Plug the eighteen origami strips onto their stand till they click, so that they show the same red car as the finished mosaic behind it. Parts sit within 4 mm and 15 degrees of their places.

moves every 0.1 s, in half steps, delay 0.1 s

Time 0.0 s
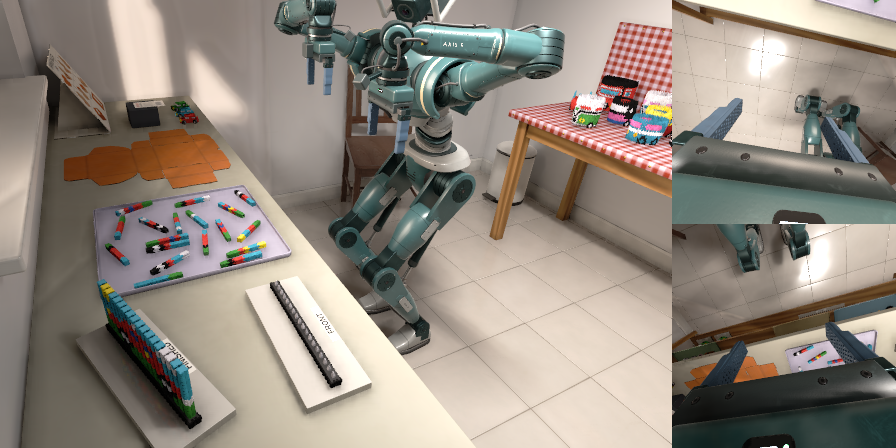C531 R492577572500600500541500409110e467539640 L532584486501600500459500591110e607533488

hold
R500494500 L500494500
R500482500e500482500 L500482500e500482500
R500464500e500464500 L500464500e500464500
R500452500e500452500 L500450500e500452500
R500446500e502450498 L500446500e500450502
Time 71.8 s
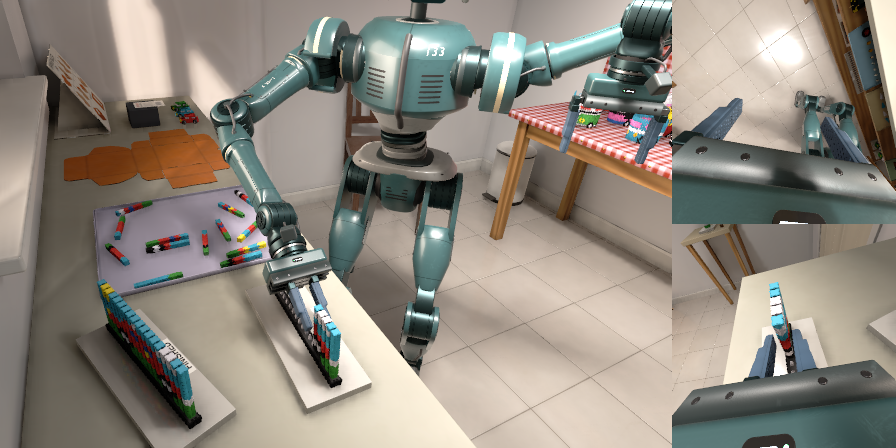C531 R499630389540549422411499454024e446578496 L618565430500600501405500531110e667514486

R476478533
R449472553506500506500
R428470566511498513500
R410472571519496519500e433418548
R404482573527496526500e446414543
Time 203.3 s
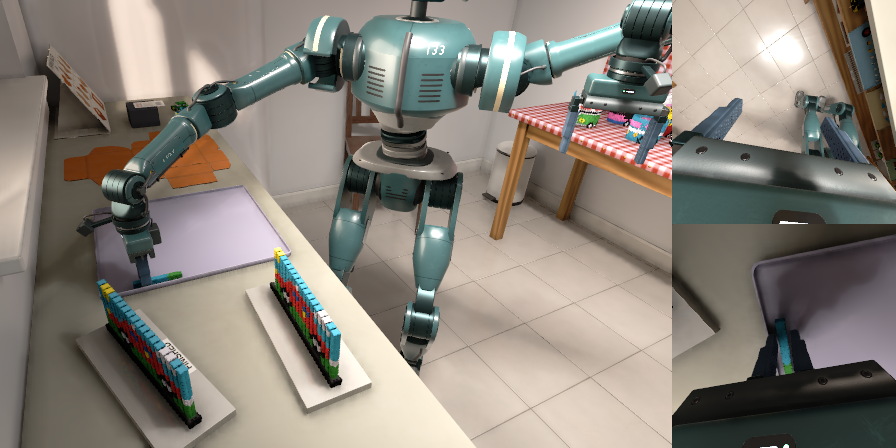C531 R405647440500600500449501586019e434571506 L618565430500600501405500531110e667514486

R504492496500504500500
R502510494500508500500
R502516496502508500500
R502514498
R500512500500500500500
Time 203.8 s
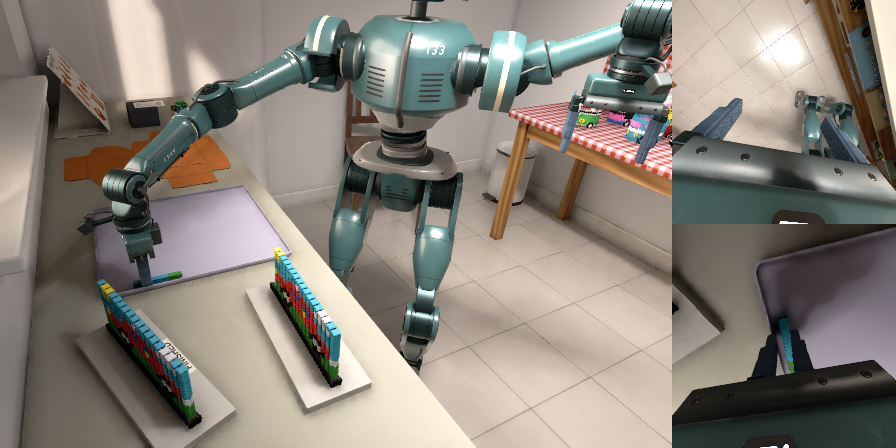C531 R406648439500600500453500588020e435572505 L618565430500600501405500531110e667514486

R500514500
R498514504
R496514508
R493514510
R493516512
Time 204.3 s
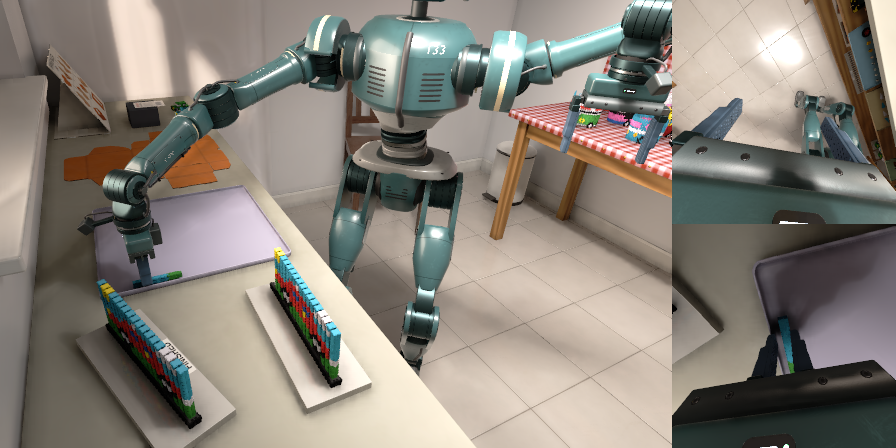C531 R405648440500600500453500588020e435572505 L618565430500600500405500531110e667514486

R496518508
R500516500
R500508498
R500504500
hold
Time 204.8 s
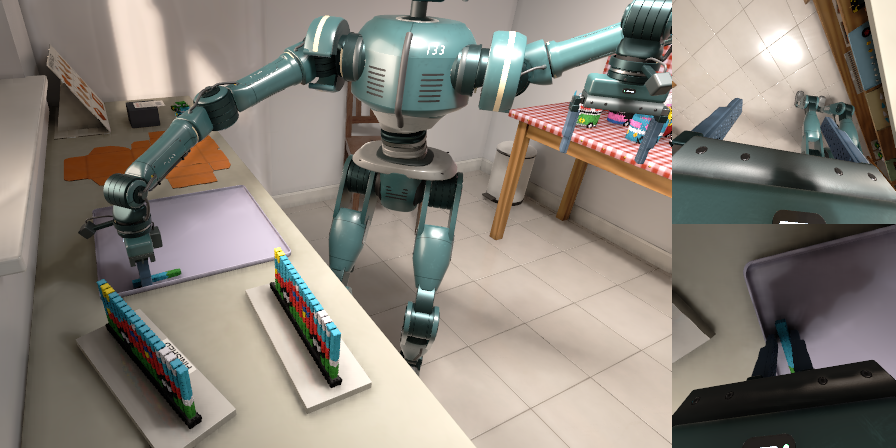C531 R405651440500600500453500588019e435573505 L618565430500600501405500531110e667514486

hold
hold
R500500500500500500490
hold
R500500500
hold
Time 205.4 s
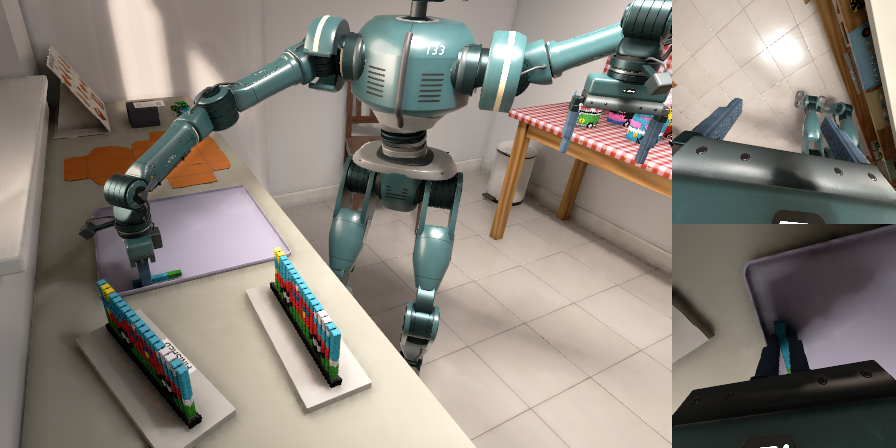C531 R405651440500600500453500588014e435573505 L618565430500600501405500531110e667514486

R500496500
R502476502498498498495
R506454502492494498500
R510444503478478493500
R518446503465462486500
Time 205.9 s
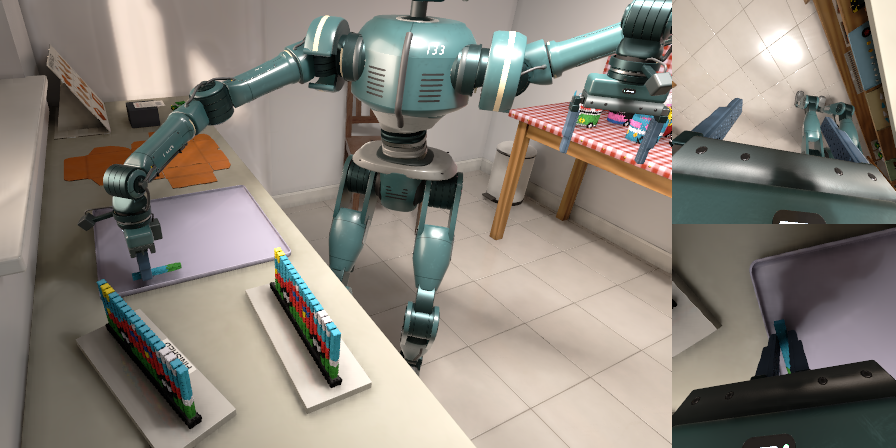C531 R406643441502600493447507584013e429570513 L618565430500600501405500531110e667514486

R524452505455454485500
R530456506449452487500
R536460506444452493500
R540462508442452497500
R545464511442456501500
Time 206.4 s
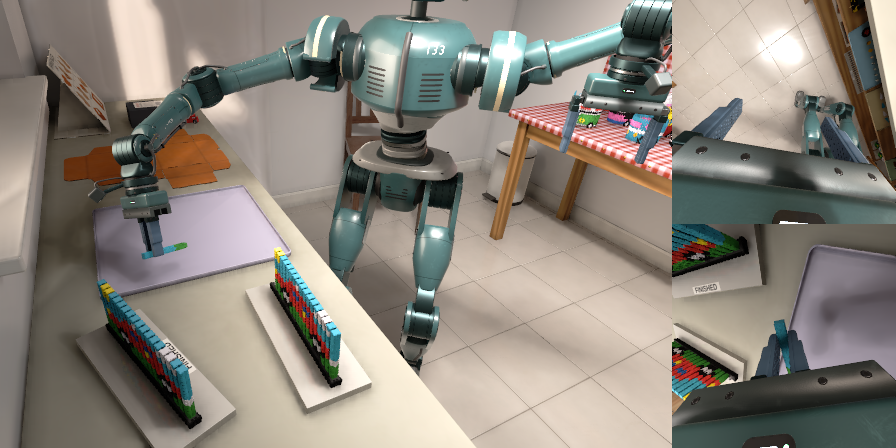C531 R413633442520589459422540548013e421569534 L618565430500600501405500531110e667514486

R549466511440458503500
R555470513438462507500
R559472515437466511500
R563476516437470513500
R565478514437472515500
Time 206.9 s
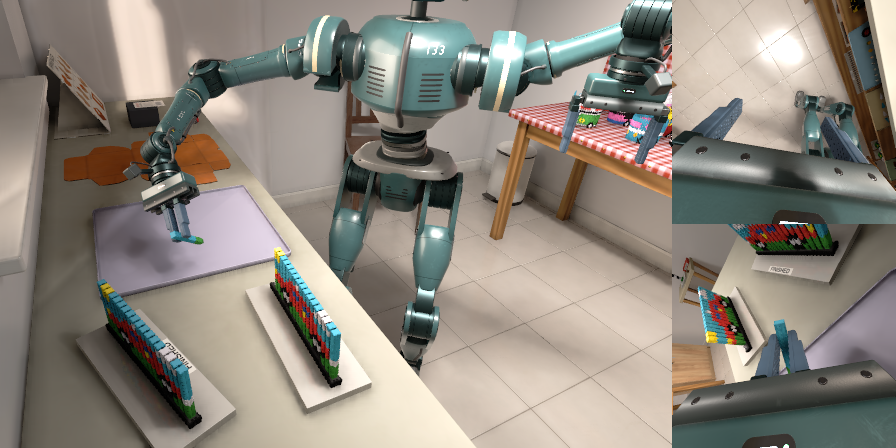C531 R429624446538555425412545489013e420569557 L618565430500600501405500531110e667514486

R567482514437478517500
R569484516439482519500
R571486518437486518500
R575486518435488520500
R591490521443494519500
